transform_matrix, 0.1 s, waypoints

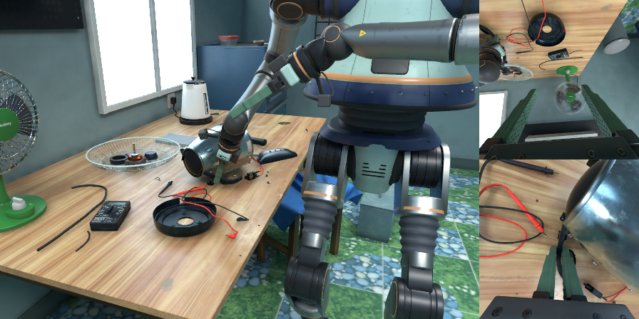R 1 -458 33, -27 -37 -89, -95 -3 30, 9. L 267 -283 327, 5 -81 -59, 100 6 -1, 80. Camera 983 -30 489, -88 -32 -34, -34 94 0
right matrix: 0.135 -0.954 -0.267 0.001 -0.930 -0.029 -0.368 -0.458 0.343 0.297 -0.891 0.033; gripper: 0.009
left matrix: -0.045 0.998 0.046 0.267 0.586 0.063 -0.808 -0.283 -0.809 -0.009 -0.588 0.327; gripper: 0.080

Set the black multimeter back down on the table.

right matrix: 0.107 -0.970 -0.218 -0.002 -0.972 -0.055 -0.230 -0.466 0.211 0.236 -0.948 0.048; gripper: 0.000
left matrix: -0.042 0.998 0.045 0.267 0.585 0.061 -0.809 -0.283 -0.810 -0.007 -0.587 0.326
